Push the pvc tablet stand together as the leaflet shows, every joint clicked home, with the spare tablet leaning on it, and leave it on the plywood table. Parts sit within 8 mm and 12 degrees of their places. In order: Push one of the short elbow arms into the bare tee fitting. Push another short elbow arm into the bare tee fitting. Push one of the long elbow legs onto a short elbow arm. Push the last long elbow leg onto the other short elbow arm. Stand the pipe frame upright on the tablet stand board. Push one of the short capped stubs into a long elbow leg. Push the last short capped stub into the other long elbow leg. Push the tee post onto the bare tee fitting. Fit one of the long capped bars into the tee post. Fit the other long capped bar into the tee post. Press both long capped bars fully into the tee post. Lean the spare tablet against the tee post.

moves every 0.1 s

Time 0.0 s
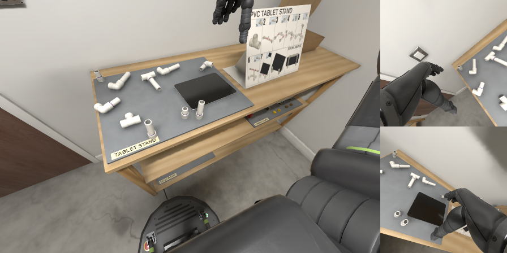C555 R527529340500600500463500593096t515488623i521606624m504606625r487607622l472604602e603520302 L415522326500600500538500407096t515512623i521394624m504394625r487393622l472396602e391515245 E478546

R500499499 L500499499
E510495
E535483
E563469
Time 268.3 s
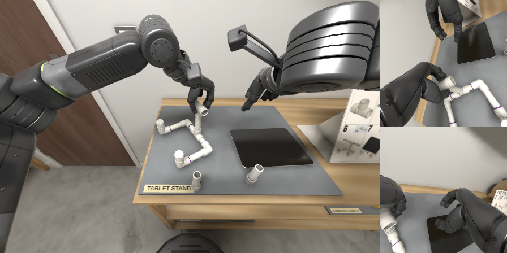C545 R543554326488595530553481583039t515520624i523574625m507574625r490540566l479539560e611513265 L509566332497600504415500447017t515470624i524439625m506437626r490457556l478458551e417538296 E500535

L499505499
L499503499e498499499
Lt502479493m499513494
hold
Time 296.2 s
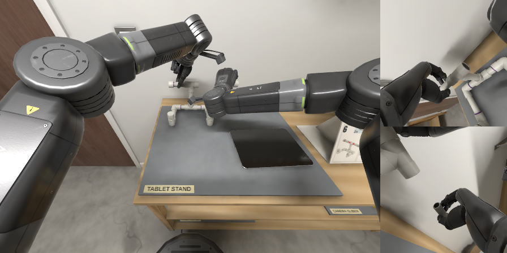C545 R542568381550556566499424565014t515532624i524560625m506562625r490543556l478542551e582530294 L489567380461592499501499400018t516470624i524437625m506437625r490457556l478458551e455526297 E500535

Lt500501500i500498500m500498500
Lt500502500i500497500m500497500
Lt499509500i500491500m500492500r500502503l500501501
Lt499511500i500489500m500489500r500503504l501502505
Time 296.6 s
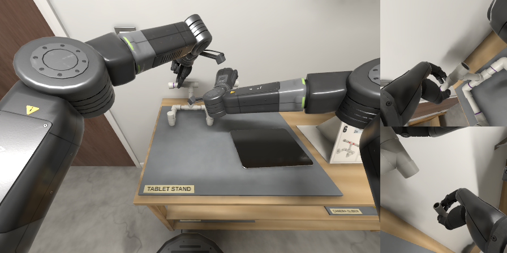C545 R542568381550556566499424565014t515532624i524560625m506562625r490543556l478542551e582530294 L489567380461592499501499400026t516473624i524432625m506433625r490457557l478459551e455526297 E500535

Rt502517495i498491497 Lt500509500r500502507l500501504
Ll500501503
Li499499500r500500504l500500502
hold
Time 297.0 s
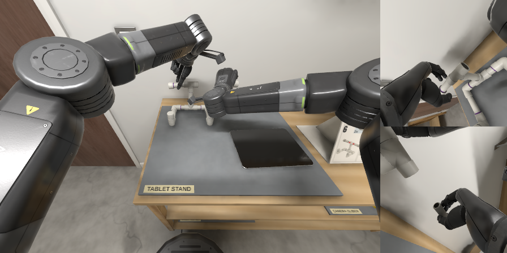C545 R542568381550556566499424565014t515531624i523560625m506561625r490543556l478542551e582530294 L489567380461592499501499400043t515482624i524424625m506424625r490460564l478460556e455526297 E500535

R497499499t502517495m500492497 L500497499r500500502l500500502
R494499499 L501495499
R488498498 L503490499l500500502e508504501
R481498497500501500500t502516495i499492497m500493497 L506484499l501500501e512505500
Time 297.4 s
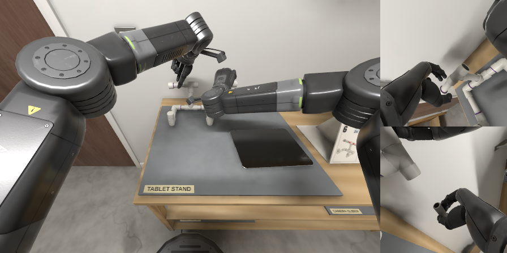C545 R540568381550556565499424565014t515531624i523560625m507562625r490543556l478542551e580531295 L490565380461592499501499400043t515482624i523424625m506424625r490460566l478460558e456526296 E500535

R474498497t502515495 L506480499500500499500l501500501e515504499
R470499497 L505478498500500497500
R470499497 L501479498500499493500
R472499498 L495482499499498488500e492502503
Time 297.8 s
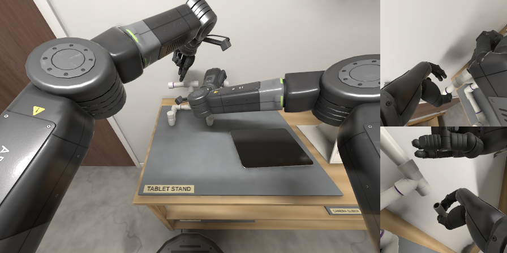C545 R530568380551557565500425566015t515531624i523560625m507562625r490543556l478542551e571532297 L493557380466594498501499400043t515482624i523424625m506424625r490460566l479460559e460525295 E500535

R476499498t501517495 L489486499499497484500
R483499498 L486490500498497482500
R490498498 L486490499499498481500
R496498498501500501500 L487490498499498480500
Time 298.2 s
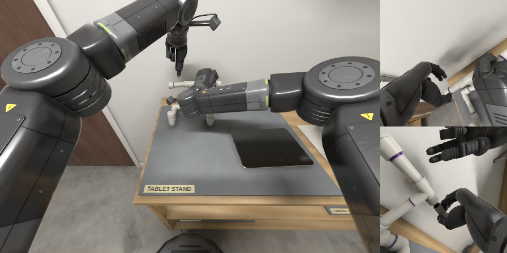C545 R523568379551556565500425566014t515531624i523560625m507562625r490543556l478542551e566533299 L490553380488599496504496400043t515482624i523424625m506424625r490460566l479460559e450526297 E500535

L486490498499497480500
L486491499498497480500
L486491499498498480500
Rt502516495 L487491499498498480500
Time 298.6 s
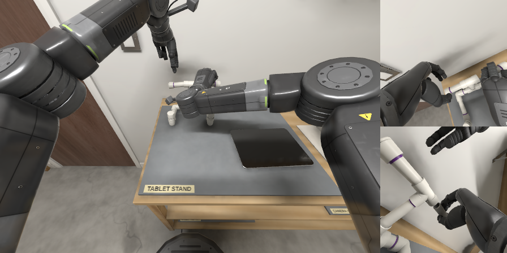C545 R522568379550556565501424565014t515531624i523560625m507562625r490543556l478542551e566533299 L485549380516598494506493400043t515482624i523424625m506424625r490460566l479460559e436528297 E500535

L487491499498497480500
L487492499498497480500e474508497
L486493499499497480500e473510498
L487494498499497480500
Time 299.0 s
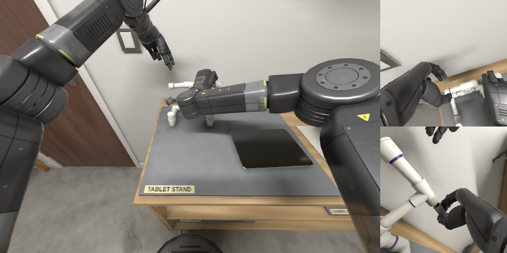C545 R522568380550556565501424565014t515531624i523560625m507562625r490543556l478542551e566533299 L481547380542590493508488401043t515482624i523424625m506424625r490460566l479460559e425532297 E500535

L487500498498498480500
R501497500500501500500 L488505499498498480500
R501498499 L487512499498497480500
L488515499499497480500
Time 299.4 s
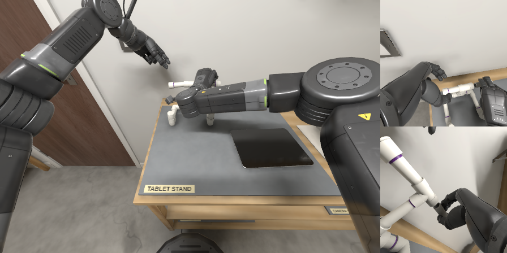C545 R522568379551557565501424565014t515531624i523560625m507562625r490543556l478542551e566533299 L477548380565575493507484402043t515482624i523424625m506424625r490460566l479460559e414541295 E500535

L488517499499497480500
L488517498498498480500
L488517498498498481500
L489518499499498480500
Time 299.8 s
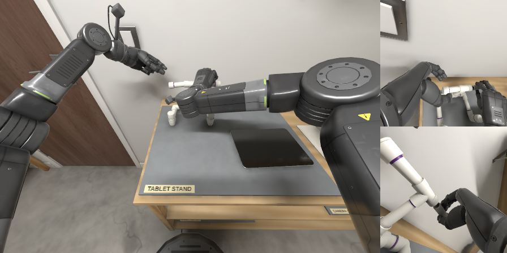C545 R522568379551557565501424565014t515531624i523560625m507562625r490543556l478542551e566533299 L472554380584554494506480402043t515482624i523424625m506424625r490460566l479460559e404554291 E500535

L490518499499497480500e484531489
L490518499498497480500
L489517498498497480500
L489519498498498480500
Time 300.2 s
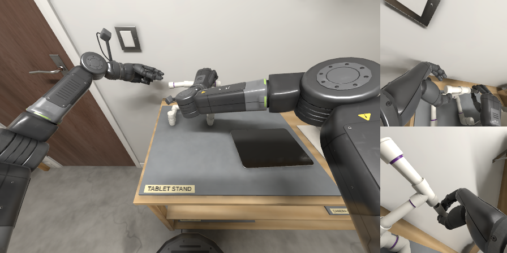C545 R522568379551557565501424565014t515531624i523560625m507562625r490543556l478542551e566533299 L468561380596529496504476403043t515482624i523424625m506424625r490460566l479460559e398566287 E500535

L492518498499498481500
L494516499499498483500
L500513499499498486500
L509508499499498490500
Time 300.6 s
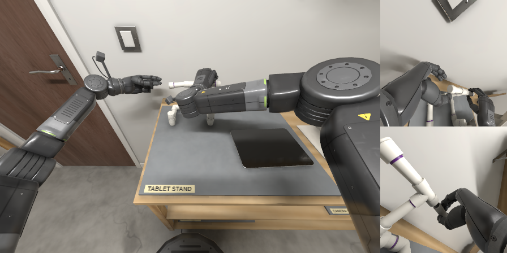C545 R522568379551557565501424565014t515531624i523560625m507562625r490543556l478542551e566533299 L466567380600506499501474403043t515482624i523424625m506424625r490460566l479460559e397578283 E500535

L514504498500499494500
L514500498
L509499499
L505499499
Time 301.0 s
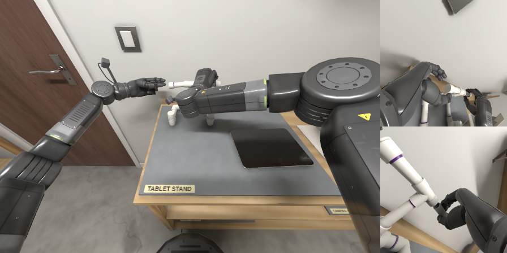C545 R523568379551557565501424565014t515531624i523560625m507562625r490543556l478542551e566533299 L470568380600501500500474403043t515482624i523424625m506424625r490460566l479460559e399581283 E500535

hold
hold
Rt503516495
hold
R502499499 L502498499
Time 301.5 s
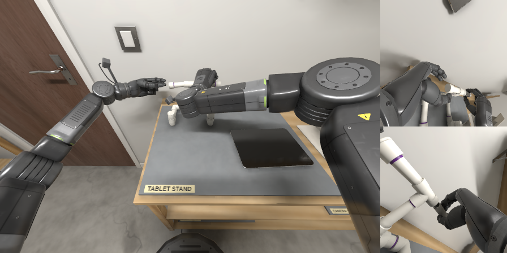C545 R522568379551557565501424565015t515531624i523560625m507562625r490543556l478542551e566533299 L470568380600501500500474403043t515482624i523424625m506424625r490460566l479460559e399581283 E500535

L503498499
hold
hold
hold
